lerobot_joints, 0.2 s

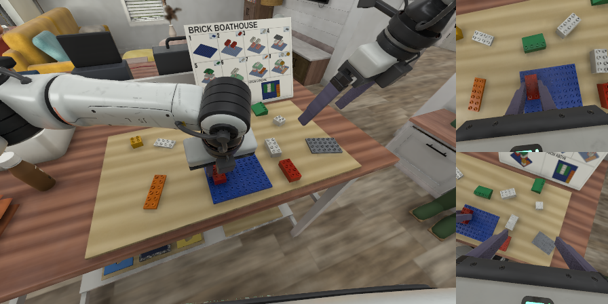R joints 78 57 -48 108 -94 104 21, 485 -276 157, 31 15 -94, 43 -90 0, 128. L joints 94 11 -90 110 -104 97 111, 411 2 36, 33 8 -94, 22 -97 0, 30. Torso joints 364. Base. Camera 145 -6 402, 66 -5 -75, -8 -100 0
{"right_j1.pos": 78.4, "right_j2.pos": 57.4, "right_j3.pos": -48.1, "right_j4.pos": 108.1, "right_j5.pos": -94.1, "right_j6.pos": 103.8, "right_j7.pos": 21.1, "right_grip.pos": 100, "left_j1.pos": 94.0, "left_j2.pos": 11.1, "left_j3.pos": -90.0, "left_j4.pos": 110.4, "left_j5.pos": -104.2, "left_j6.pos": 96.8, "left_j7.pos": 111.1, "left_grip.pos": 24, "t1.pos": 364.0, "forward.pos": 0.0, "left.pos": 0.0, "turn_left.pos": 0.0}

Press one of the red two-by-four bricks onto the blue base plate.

{"right_j1.pos": 78.6, "right_j2.pos": 57.1, "right_j3.pos": -48.2, "right_j4.pos": 107.7, "right_j5.pos": -94.0, "right_j6.pos": 104.0, "right_j7.pos": 20.9, "right_grip.pos": 100, "left_j1.pos": 93.5, "left_j2.pos": 11.1, "left_j3.pos": -90.5, "left_j4.pos": 110.1, "left_j5.pos": -104.2, "left_j6.pos": 96.3, "left_j7.pos": 111.0, "left_grip.pos": 0, "t1.pos": 362.6, "forward.pos": 0.1, "left.pos": 0.1, "turn_left.pos": 0.0}
